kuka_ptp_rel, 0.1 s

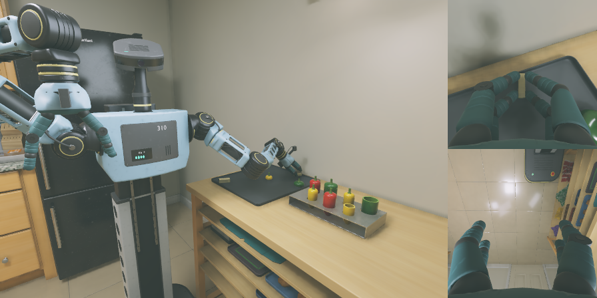R joints -11 134 39 106 -43 95 128, 381 -249 1219, 0 0 -100, 0 100 0, 112, tips 19 -66 131, 19 66 131, -19 66 131, -19 -66 131. L joints 48 27 105 92 163 72 -148, 156 797 897, 26 64 -72, 93 -38 0, 6, tips 18 11 131, 19 -11 131, -19 -14 132, -19 12 132. Torso joints 709. Base. Camera 906 -276 1330, -78 58 -23, 60 80 -1

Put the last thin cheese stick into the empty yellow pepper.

R: PTP_REL {A1 -0.03, A2 0.06, A3 0.02, A4 -0.02, A5 0.02, A6 -0.02, A7 0.02}
L: PTP_REL {A1 1.66, A2 -1.07, A3 -1.91, A4 1.87, A5 -1.58, A6 1.26, A7 2.00}
L: SET_middle({middle_x 0.0, middle_y 1.1, middle_z -0.3})
